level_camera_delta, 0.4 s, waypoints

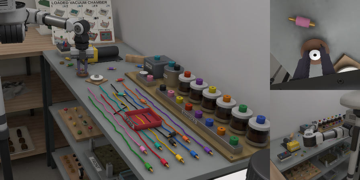R -235 655 1648, 0 100 -1, 98 0 21, 22. Base. Camera 680, 2 41 91, 100 -5 0

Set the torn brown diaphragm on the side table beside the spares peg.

R499510500500500500514
